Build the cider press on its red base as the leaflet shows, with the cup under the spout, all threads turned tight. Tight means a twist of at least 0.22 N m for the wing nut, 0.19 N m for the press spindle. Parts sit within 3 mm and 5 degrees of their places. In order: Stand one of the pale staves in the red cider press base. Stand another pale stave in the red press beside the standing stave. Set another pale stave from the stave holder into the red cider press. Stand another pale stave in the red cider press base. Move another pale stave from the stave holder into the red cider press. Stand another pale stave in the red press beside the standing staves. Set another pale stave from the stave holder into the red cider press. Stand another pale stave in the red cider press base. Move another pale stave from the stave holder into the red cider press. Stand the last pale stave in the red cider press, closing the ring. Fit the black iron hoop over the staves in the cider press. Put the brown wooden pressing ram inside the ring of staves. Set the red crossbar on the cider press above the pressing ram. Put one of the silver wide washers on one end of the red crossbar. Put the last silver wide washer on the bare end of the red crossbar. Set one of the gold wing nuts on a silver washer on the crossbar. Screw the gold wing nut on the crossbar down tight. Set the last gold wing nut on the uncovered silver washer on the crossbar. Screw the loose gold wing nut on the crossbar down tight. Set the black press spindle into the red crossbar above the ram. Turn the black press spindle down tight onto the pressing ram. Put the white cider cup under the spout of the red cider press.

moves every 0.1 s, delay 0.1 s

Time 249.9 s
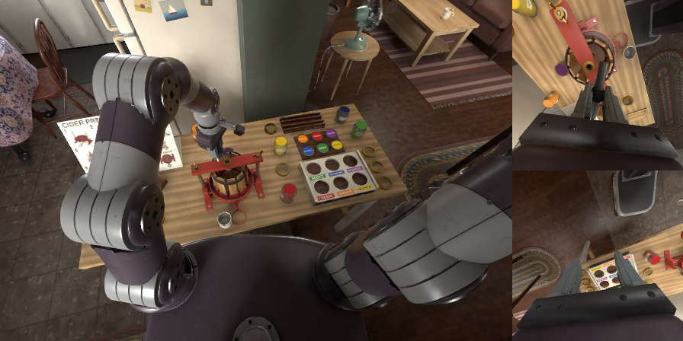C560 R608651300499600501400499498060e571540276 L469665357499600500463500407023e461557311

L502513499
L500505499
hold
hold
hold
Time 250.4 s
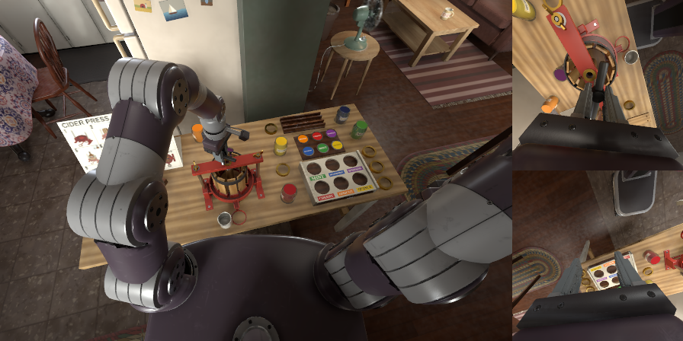C560 R608651300499600501400499498060e571540275 L471669357500600500463500407023e462559312

L499499499
hold
hold
L498499498
hold
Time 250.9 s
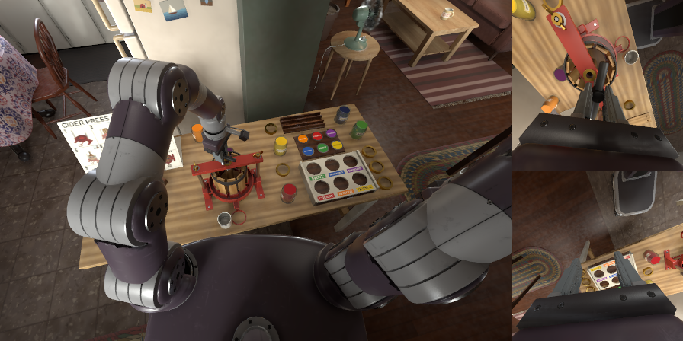C560 R608651300499600500400499498060e571540275 L470669357500600500463500407023e462560312

L498498498
hold
hold
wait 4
L503500504
L507502509
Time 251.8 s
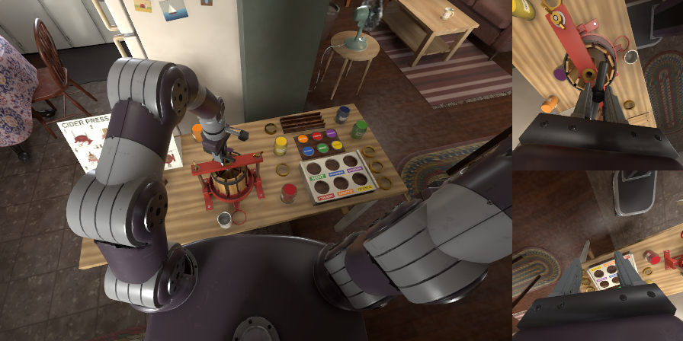C560 R608651300499600501400499498060e571540276 L471669358500600500463500407023e463560313

L508504510
L507504509
hold
L500500500
L499502498
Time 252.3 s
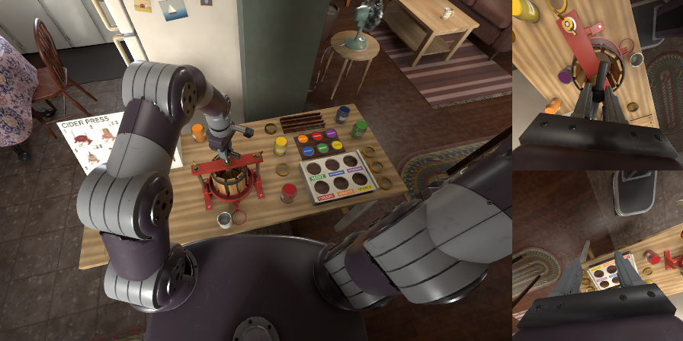C560 R608651300499600500400499498060e571540275 L474671361500600500463500407023e464563315

L499504499
L499505499
L499505499500504500500
L499503499500522500500
L499501499500542500500
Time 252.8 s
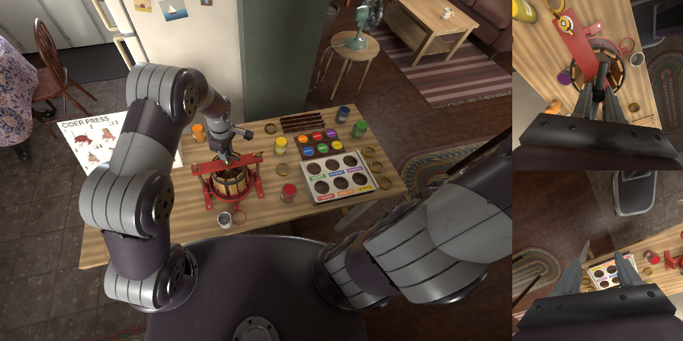C560 R608651300499600501400499498060e571540275 L474674361500600500452500413023e464565317

L499501499500552500500
L499501499500554500500
L499501499500555500500
L499501499500555500500
L499501499500555501500
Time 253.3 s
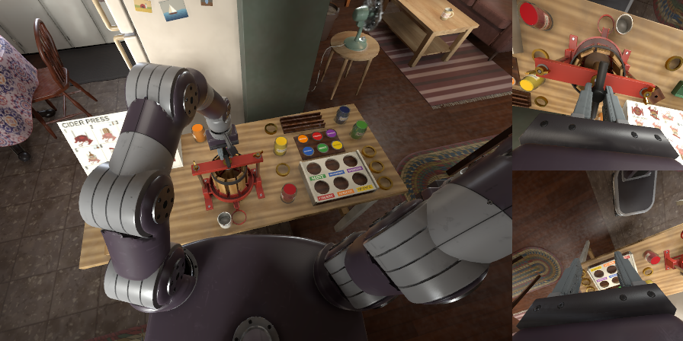C560 R608651300499600501400499498060e571540276 L473674361500600500401500490023e464565317

L499501499500551501500
L499500499500533501500
hold
hold
hold
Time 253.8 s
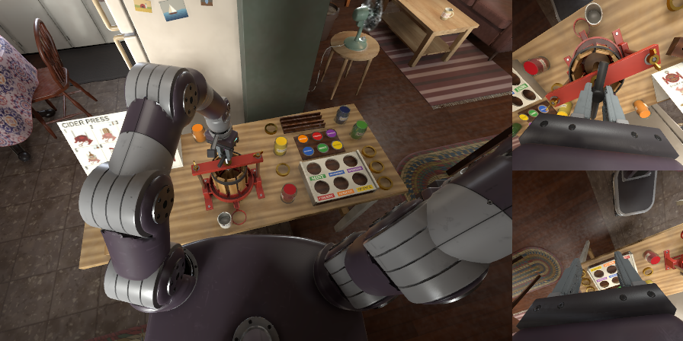C560 R608651300499600501400499498060e571540275 L473674361500600500407500537023e464565317

L499499499500500500500
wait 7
L499499499500500500513
hold
hold
hold
L499498498
L499491498
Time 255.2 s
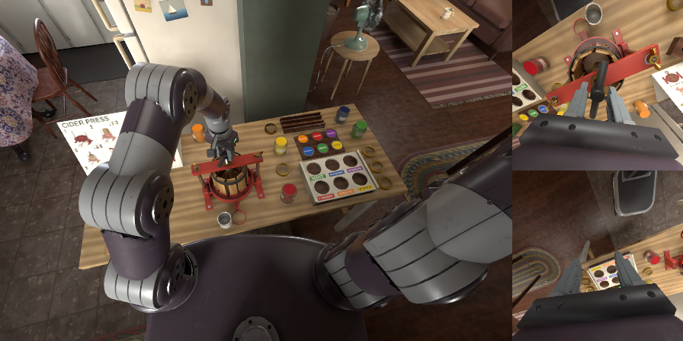C560 R608651300499600500400499498060e571540275 L473674361500600500407500537036e464564317

L501484498
L506483497
L513489494500500501464
L523497494
L526505493
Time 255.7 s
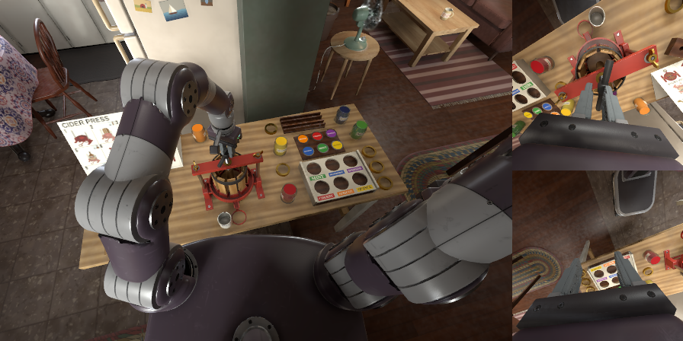C560 R608651300499600501400499498060e571540276 L479668360499600500407499537000e467561314

L514512488
L495515483500500499500
L473510479
L459503484500499499500
L455500502500498500500
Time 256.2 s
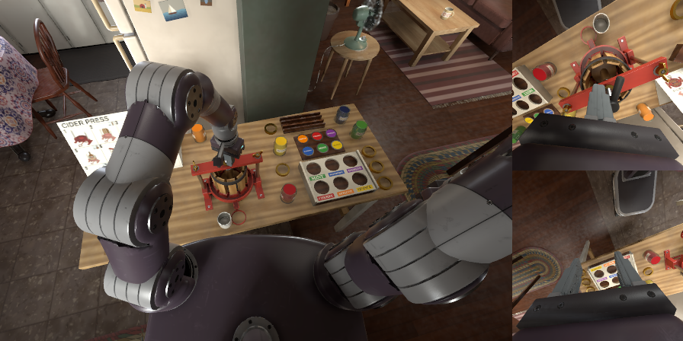C560 R608651300499600501400499498060e571540275 L474673352500600500407500537000e464561312

L461500522500498500500
L479500539500498501500
L501501545500498501500
L525501536
L540500519501498500500
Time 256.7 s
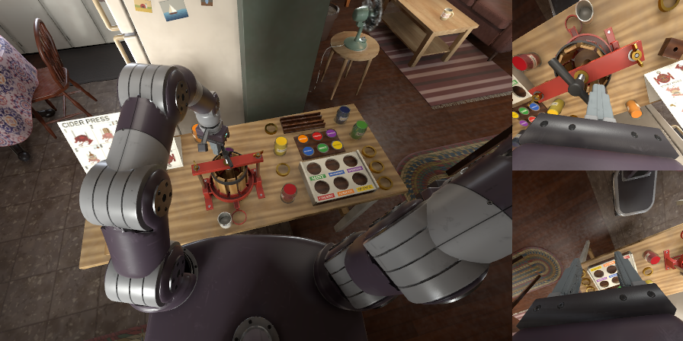C560 R608651300499600501400499498060e572540275 L469674369500600499406500534000e462568321

L544499494501498500500
L537499473501498500500
L517500458
L494500455500498499500
L471500464500498499500
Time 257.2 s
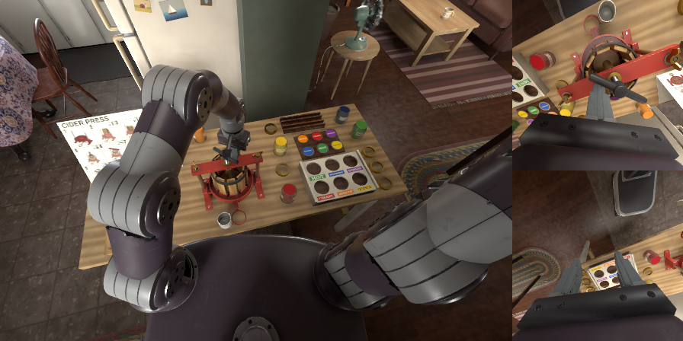C560 R608651300499600500400499498060e570540275 L481674357499600500405499531000e468564315

L457500481500498499500
L455501506
L463501526499498500500
L484500541
L506501544500498501500
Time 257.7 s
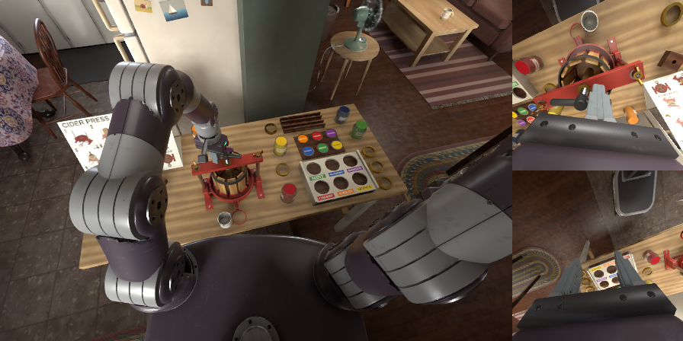C560 R608651300499600501400499498060e572540276 L465675362501600500404501528000e459565318

L528501534
L542501515501498501500
L544500490501498500500
L535499470
L513499456501498499500
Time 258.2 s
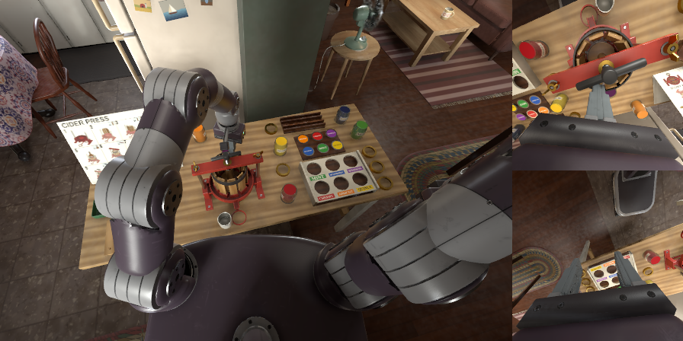C560 R608651299499600500400499498060e571540275 L482676365499600500403499525000e469568319

L490500455
L467500467499498499500
L458500482
L471501493499499500500
L488500497
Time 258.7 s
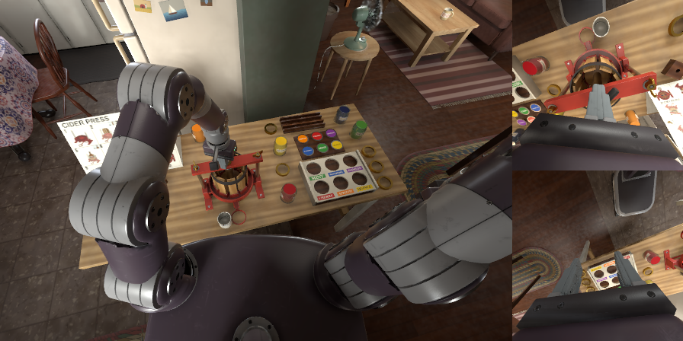C560 R608651300499600501400499498060e571540276 L470676352501600500403501522000e463562313

hold
hold
hold
L497499502
L485500515500499500500
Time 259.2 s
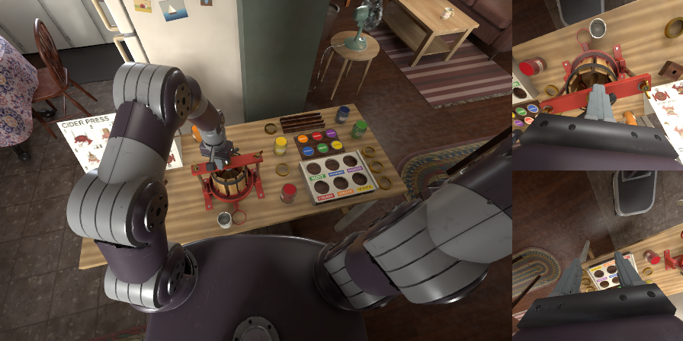C560 R608651300499600501400499498060e571540276 L469676352500600500403500522000e462562314

L477500530
L487501542500498500500
L507501543
L529501531501498500500
L543500513
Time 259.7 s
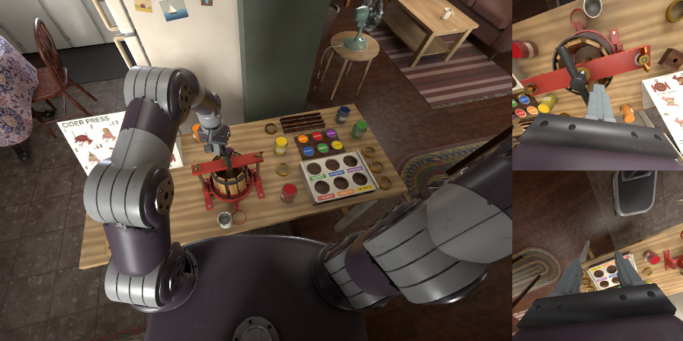C560 R608651300499600501400500498060e572540275 L470676370500600499402500519000e463570322

L543500488501498500500
L533499467
L510500455501498500500
L488500455
L466500468499498499500
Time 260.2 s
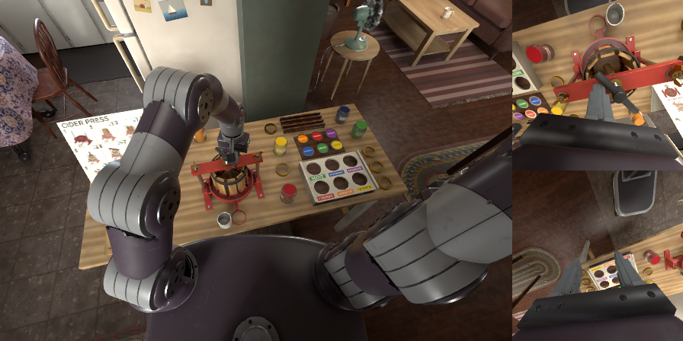C560 R608651300499600500400499498060e570540275 L480677356499600501401499517000e468565315

L454500488
L457501512499498500500
L468501532
L490501542500498501500
L512501542
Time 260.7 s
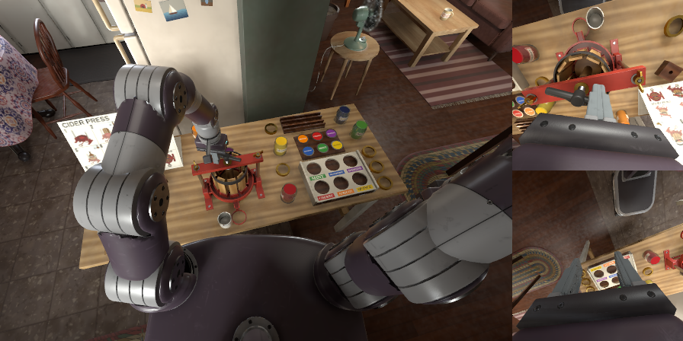C560 R608651300499600501400499498060e572540276 L465677363500600499401500514000e460567320

L533500528501498501500
L544500508501498500500
L541500483
L529500465501499500500
L506499455500498499500
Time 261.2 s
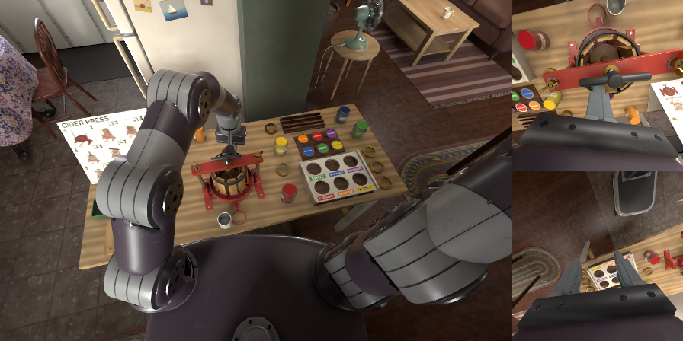C560 R608651299499600500400499498060e571540275 L482678364499600500401499511000e469569319

L483500456
L463500472
L454501492
L458501517
L471500535
